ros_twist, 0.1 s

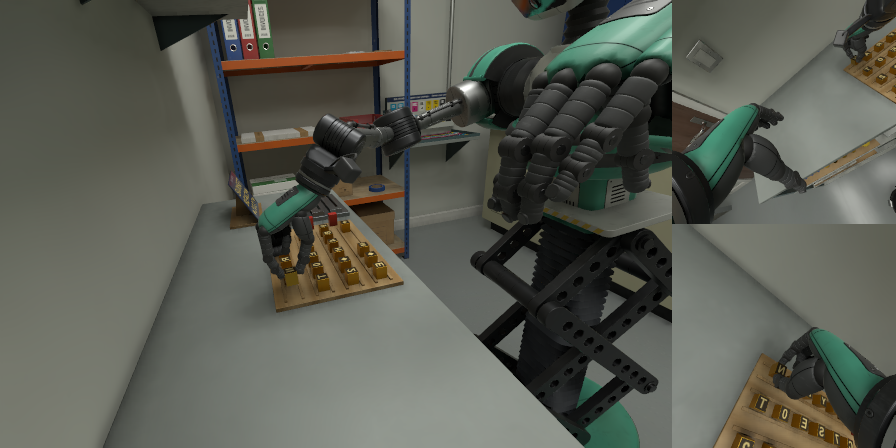R 628 91 57, 0 0 -100, 100 6 0, 6, tips 15 31 124, 16 61 125, 6 44 70, -10 40 62, -21 40 55. L 402 360 234, 0 0 -100, -100 0 0, 96, tips 15 12 123, 21 -106 124, 4 -106 125, -12 -107 122, -28 -104 102. Camera 623 563 317, -15 -91 -37, -98 19 -8

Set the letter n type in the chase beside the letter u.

right_twist: {linear: {x: -0.011, y: -0.118, z: 0.099}, angular: {x: 0.00, y: 0.00, z: 0.00}}
right_gripper: {position: 0.000}
right_thumb: {thumb_x: 0.000, thumb_y: 0.000, thumb_z: 0.000}
right_index: {index_x: 0.000, index_y: 0.000, index_z: 0.000}
right_middle: {middle_x: 0.000, middle_y: 0.001, middle_z: -0.018}
right_ring: {ring_x: 0.001, ring_y: 0.000, ring_z: -0.018}
right_little: {little_x: -0.006, little_y: -0.002, little_z: -0.017}
left_twist: {linear: {x: 0.000, y: 0.000, z: 0.000}, angular: {x: 0.00, y: 0.00, z: 0.00}}
left_gripper: {position: 0.096}
left_thumb: {thumb_x: 0.000, thumb_y: 0.000, thumb_z: 0.000}
left_index: {index_x: 0.000, index_y: 0.000, index_z: 0.000}
left_middle: {middle_x: 0.000, middle_y: 0.000, middle_z: 0.000}
left_ring: {ring_x: 0.000, ring_y: 0.000, ring_z: 0.000}
left_little: {little_x: 0.000, little_y: 0.000, little_z: 0.000}
